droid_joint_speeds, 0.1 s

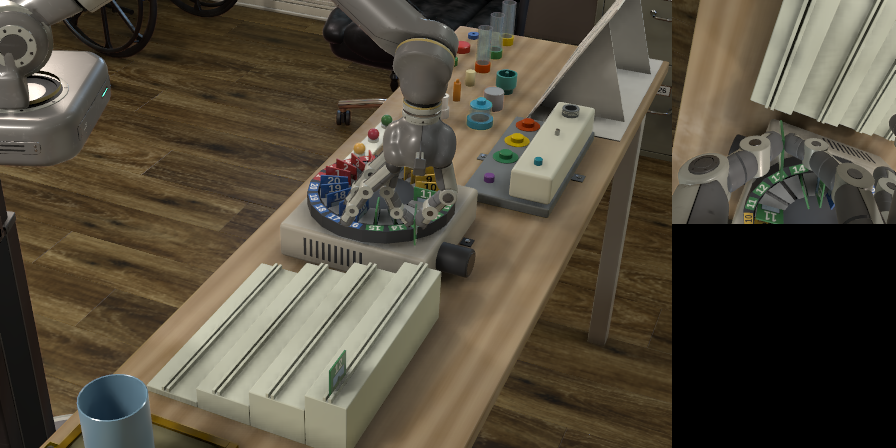R joints -21 58 -44 79 -119 -71 -8, 701 -69 188, -2 -1 -100, -100 5 2, 0, tips 0 -12 175, 30 107 170, 0 8 178, -30 107 170. Torso joints 940. Base. Camera 678 -1537 1104, -6 84 -54, 100 7 0

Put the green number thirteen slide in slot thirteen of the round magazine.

[-0.12, -0.03, 0.13, -0.06, -0.09, -0.09, -0.41, 1.00, 0.000, 0.000, 0.000, 0.000, -0.011, 0.013, 0.000, 0.000, 0.000, 0.000, -0.041, 0.017, 0.000, 0.000, 0.000, 0.00]
